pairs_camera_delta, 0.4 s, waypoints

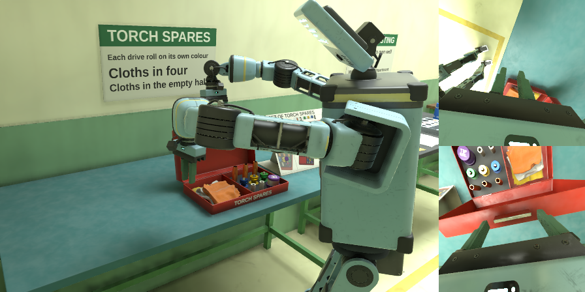R -20 -127 1528, 5 98 19, -82 15 -56, 102. L -100 104 1136, -4 95 32, -70 -25 67, 24. Base. Camera 665, 4 -95 -32

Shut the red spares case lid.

R: position x=+0 y=+21 z=+5 rotation rx=+0.1 ry=+0.0 rz=+0.0 | L: position x=+0 y=+0 z=+0 | base forward=+0 left=+0 turn_left=+0.0
